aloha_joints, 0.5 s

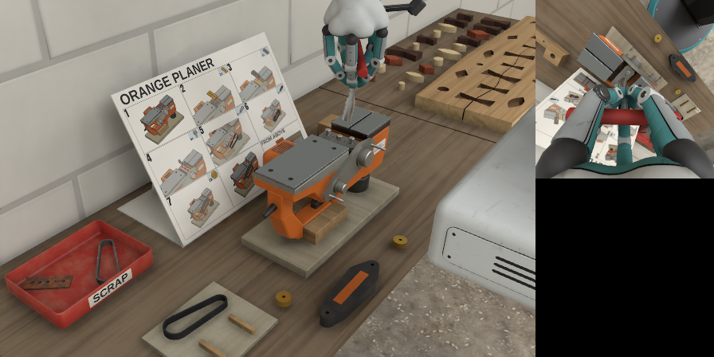R joints 18 15 121 -8 43 -90, 478 -156 293, -1 -9 -100, 21 97 -9, 3, tips 0 -10 147, 9 -3 147, 4 8 148, -7 7 146, -10 -4 147. Torso joints 811. Base. Camera -1 673 698, 53 -65 -54, -78 -63 0
[0.309, 0.267, 2.110, -0.132, 0.746, -1.570, 0.02, 0.000, -0.010, 0.147, 0.009, -0.003, 0.147, 0.004, 0.008, 0.148, -0.007, 0.007, 0.146, -0.010, -0.004, 0.147, 0.811, 0.000, 0.000, 0.000]

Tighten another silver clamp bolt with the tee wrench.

[0.293, 0.264, 2.112, -0.177, 0.763, -2.095, 0.12, 0.000, 0.013, 0.130, -0.021, 0.006, 0.122, -0.013, -0.022, 0.120, 0.008, -0.012, 0.129, 0.017, 0.006, 0.125, 0.811, 0.000, 0.000, 0.000]
